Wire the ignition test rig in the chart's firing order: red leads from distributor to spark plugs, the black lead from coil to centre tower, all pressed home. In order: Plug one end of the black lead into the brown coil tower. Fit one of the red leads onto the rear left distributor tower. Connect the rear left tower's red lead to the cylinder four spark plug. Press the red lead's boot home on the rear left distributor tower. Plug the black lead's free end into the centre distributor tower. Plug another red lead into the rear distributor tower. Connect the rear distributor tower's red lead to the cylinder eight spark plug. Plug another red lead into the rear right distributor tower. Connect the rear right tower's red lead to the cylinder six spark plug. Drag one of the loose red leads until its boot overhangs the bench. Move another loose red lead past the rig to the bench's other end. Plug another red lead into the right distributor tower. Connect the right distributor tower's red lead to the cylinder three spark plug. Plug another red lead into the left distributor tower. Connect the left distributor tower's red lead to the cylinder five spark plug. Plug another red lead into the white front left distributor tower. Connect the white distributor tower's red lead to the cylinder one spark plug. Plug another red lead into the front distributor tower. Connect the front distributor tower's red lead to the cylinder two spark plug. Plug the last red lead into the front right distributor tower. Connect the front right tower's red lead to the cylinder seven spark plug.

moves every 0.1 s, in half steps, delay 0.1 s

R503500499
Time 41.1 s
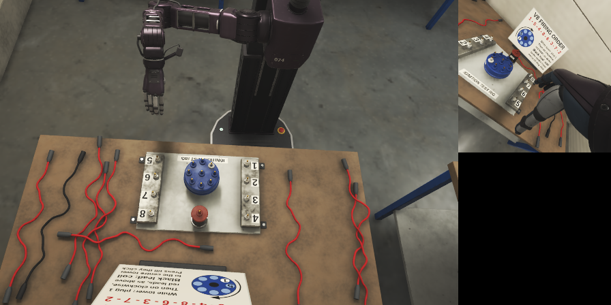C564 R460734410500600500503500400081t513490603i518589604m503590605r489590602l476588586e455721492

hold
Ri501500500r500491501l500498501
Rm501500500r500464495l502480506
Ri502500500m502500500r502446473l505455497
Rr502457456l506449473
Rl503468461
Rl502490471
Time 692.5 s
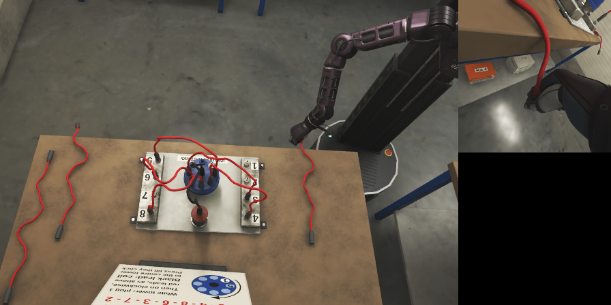C564 R601829428510599505411512457009t513528606i519550607m502551608r492533555l482533550e630740487

hold
hold
hold
hold
hold
hold
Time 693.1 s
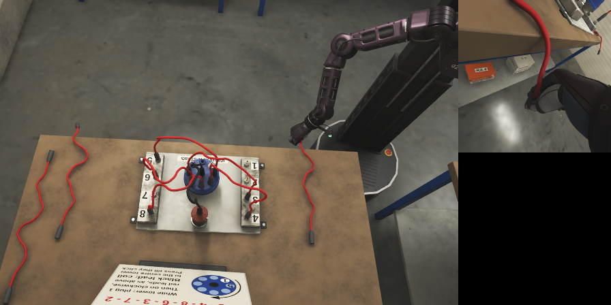C564 R601829428510599505411512457009t513528606i519550607m502551608r492533555l482533550e630740487

hold
hold
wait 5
R502472501498500499500e483474508
R502442501496500500500e469452519
R502414501493500501500
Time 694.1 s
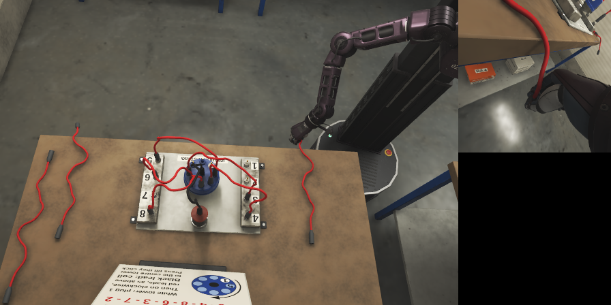C564 R601826428510599504411511457009t513529606i519550607m502551608r492533555l482533550e629738487

R502400501491500500500
R497386501495502502500
R496382500
R487380499502502501500
R478384499504500502500
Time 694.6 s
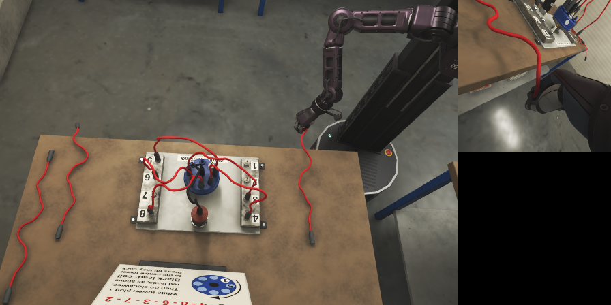C564 R600797428508600500410508458009t512529606i519549607m502551608r492533555l482533550e616709491

R462390501506500505500e471332428
R446396502512500508500
R429408507515500511500
R416418510517500512500
R409426512515500516500e514424454
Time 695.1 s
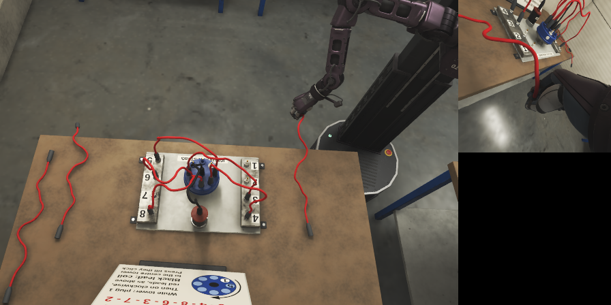C564 R587775429502600508410506458009t512529606i519549607m502551608r492533555l482533550e613679479

R414434510512498517500e513442456
R443456505510498511500e510466469
Re504488486
hold
R502498501499500502500
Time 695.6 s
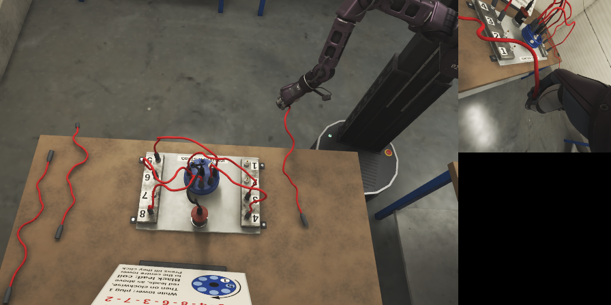C564 R572764431494598516410502457009t512529606i519549607m502551608r492533555l482533550e616667470

hold
hold
hold
hold
hold
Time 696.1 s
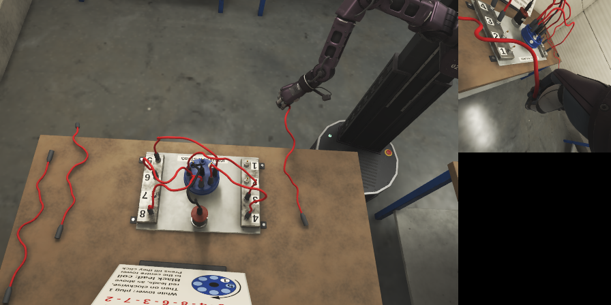C564 R572764431493598516410501457009t512529606i519549607m502551608r492533555l482533550e616667471

R504500502
hold
hold
hold
hold
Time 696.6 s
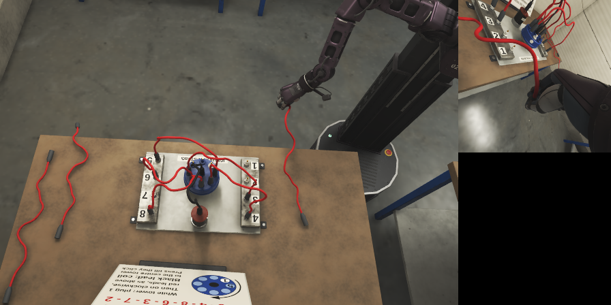C564 R572764431493598516410501457009t512529606i519549607m502551608r492533555l482533550e616667471

B500498501
B501492504
B503483508
B504474513
B505466517
B507459521
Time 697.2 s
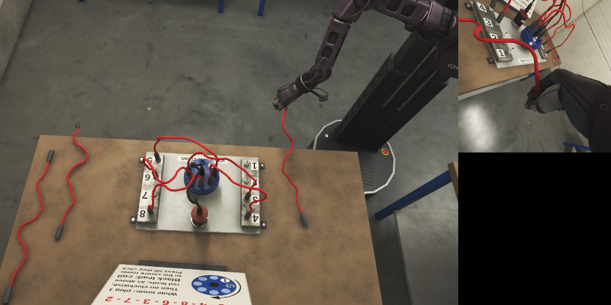C564 R568764429493598516411501455009t512529606i519549607m502551608r492533555l482533550e609667469

B508453523
B509448525
B509445527
B510444528
B510443528
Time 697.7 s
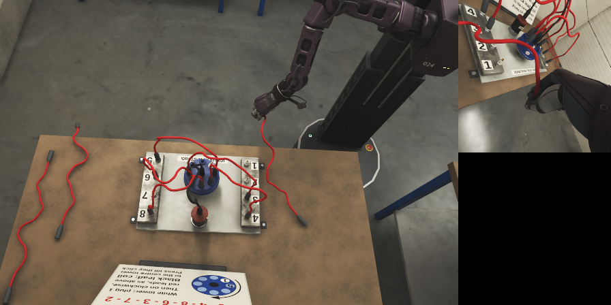C564 R546765417492598515415501448009t512529606i519549607m502551608r492533555l482533550e585667461

B510445527
B509448526
R504498500 B508453524
B507457521
B505465517
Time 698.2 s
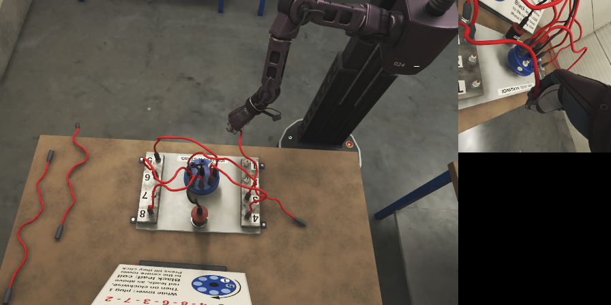C564 R524765401490598514420501440009t512529606i519549607m502551608r492533555l482533550e559667449

B504473513
B503481510
B502490505
hold
hold
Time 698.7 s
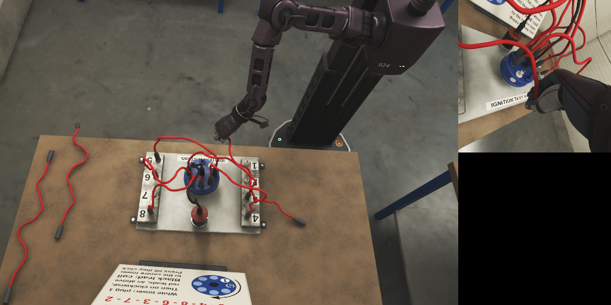C564 R515765393490598514423501436009t512529606i519549607m502551608r492533555l482533550e547667442

hold
hold
hold
hold
hold
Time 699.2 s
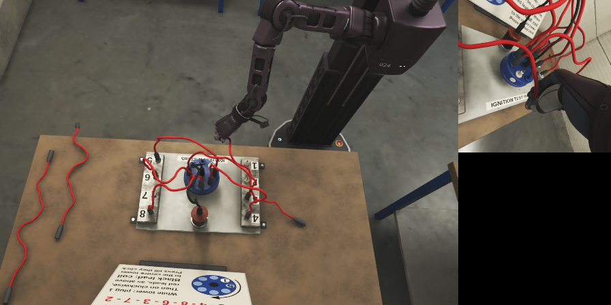C564 R515764393490598514423501436009t512529606i519549607m502551608r492533555l482533550e547667442

R500496500499500502500
R480492495491500511500
R458488492482498520500
R449486490476500524500
R451486487474504523500
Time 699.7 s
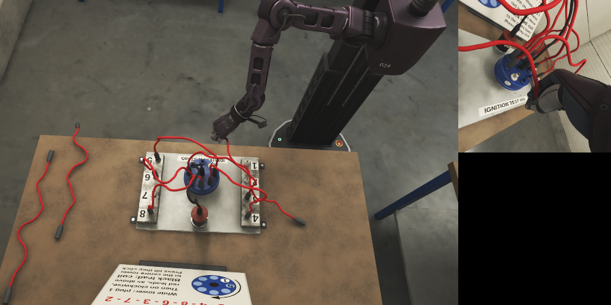C564 R511763392483598508424492436009t512529606i519549607m502552608r492533555l482533550e545670446

R457486474474510519500
R460488462473514512500
R477494459472516498500
R496500465474512484500
R508502473478510475500
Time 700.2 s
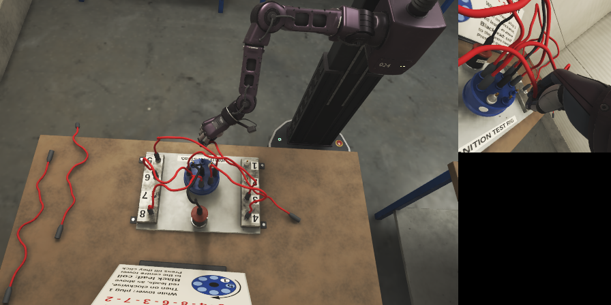C564 R500761384472595489421470447009t512529606i519549607m501552608r492533555l482533550e541682453

R513502475479508473500e498514499
R513502475480506471500
R514506478481504469500
R514510478481504469500
R514512478482502472500
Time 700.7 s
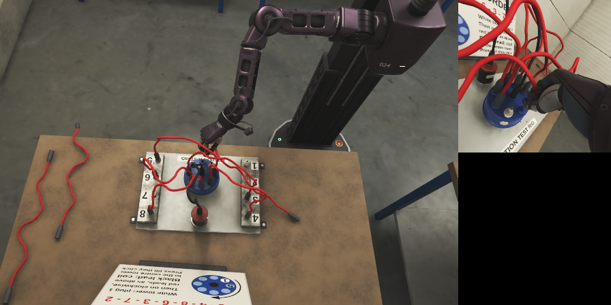C564 R503762377496596472411484458009t511529606i519549607m501552608r492533555l482533550e541687454

R511512485488500479500
R506508492
R503504497497500497500
R503502499
hold
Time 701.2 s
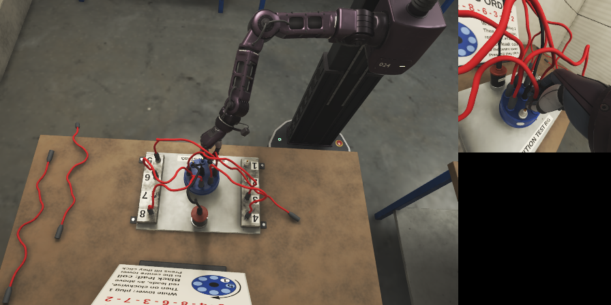C564 R505765374508593465409492459009t510529606i519549607m501552608r492533555l482533550e541693455

hold
hold
hold
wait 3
R500512500501500492500
R501524498502500486500
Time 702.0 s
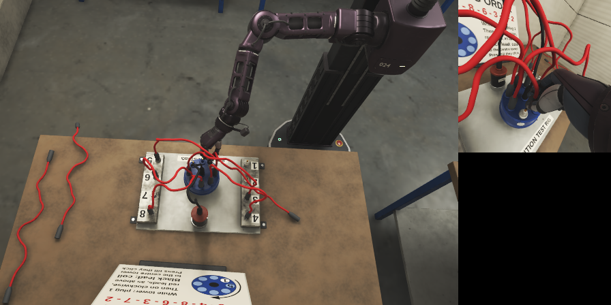C564 R505765373507593464409492459009t510529605i519549607m501552608r492533555l482533550e541693455

R504530500503500484500
R506526501502500490500
R507528503t498505498
R505528502503500497500t499508497
Rt500511496
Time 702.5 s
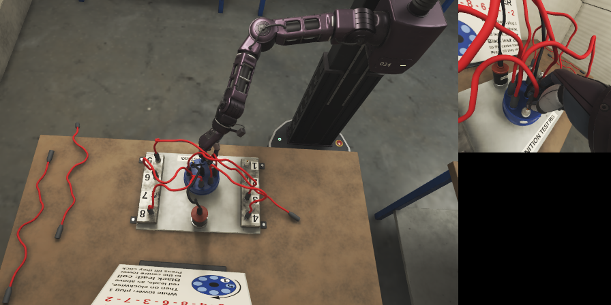C564 R504767373515592465409499459009t510529605i519549607m501553608r492533555l482533550e541704458

R502502496t503520494i499495498
R504500502t505528491m501490496
R502500501t507533488
hold
hold
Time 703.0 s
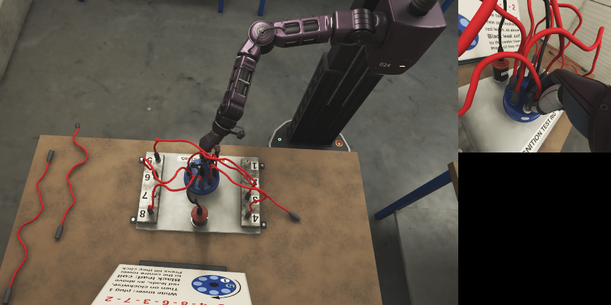C564 R505770373516593466409501459008t510530605i519549607m501552609r492533555l482533550e542707457

Rt500504499
Rt500506498
Rt500509497
Rt501517494m502490496
Rt502522491i499495498m502492496
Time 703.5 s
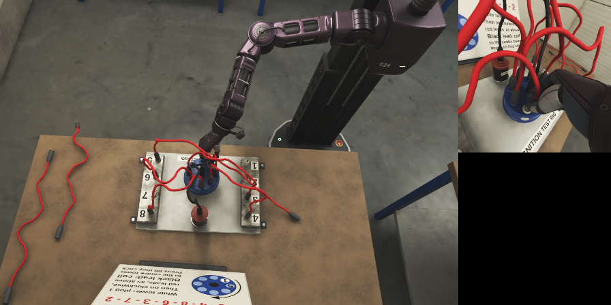C564 R505771373516593466409501459009t511525606i518546606m501549607r492533555l482533550e542707457

Rt503526489
R504500500503500503500
R507502499504500506500
R507510499
R504518500501500503500
